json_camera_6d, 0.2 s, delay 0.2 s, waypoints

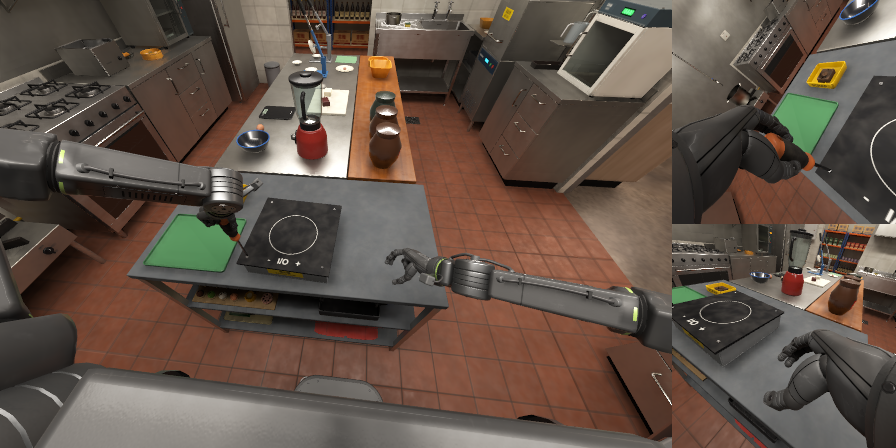R 153 127 602, -52 57 64, -11 -78 61, 44, tips 13 11 105, 20 68 105, 6 68 105, -8 34 55, -18 33 50. L -285 1 594, 1 62 79, 86 39 -32, 25, tips 13 -20 104, 21 -56 105, 5 -58 106, -9 -36 47, -18 -35 43. Base. Head 6 52. Camera 723, 0 -62 -78
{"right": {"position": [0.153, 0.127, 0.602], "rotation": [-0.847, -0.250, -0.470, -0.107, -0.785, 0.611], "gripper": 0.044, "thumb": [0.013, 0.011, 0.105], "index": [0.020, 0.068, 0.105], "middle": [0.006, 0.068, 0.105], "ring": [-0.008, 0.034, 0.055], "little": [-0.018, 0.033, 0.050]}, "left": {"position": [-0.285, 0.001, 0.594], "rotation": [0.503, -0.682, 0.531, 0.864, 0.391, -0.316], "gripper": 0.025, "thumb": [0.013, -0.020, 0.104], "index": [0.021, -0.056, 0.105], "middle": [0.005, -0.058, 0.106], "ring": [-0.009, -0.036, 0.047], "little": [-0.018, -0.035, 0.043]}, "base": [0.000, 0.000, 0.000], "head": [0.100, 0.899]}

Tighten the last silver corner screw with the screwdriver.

{"right": {"position": [0.153, 0.127, 0.602], "rotation": [-0.845, -0.255, -0.470, -0.106, -0.781, 0.615], "gripper": 0.045, "thumb": [0.012, 0.011, 0.105], "index": [0.020, 0.068, 0.105], "middle": [0.006, 0.068, 0.105], "ring": [-0.008, 0.034, 0.054], "little": [-0.018, 0.033, 0.050]}, "left": {"position": [-0.287, 0.000, 0.593], "rotation": [0.447, -0.702, 0.555, 0.895, 0.350, -0.278], "gripper": 0.009, "thumb": [0.014, -0.039, 0.098], "index": [0.019, -0.047, 0.102], "middle": [0.005, -0.047, 0.102], "ring": [-0.009, -0.036, 0.046], "little": [-0.018, -0.034, 0.043]}, "base": [0.001, 0.000, 0.000], "head": [0.100, 0.899]}
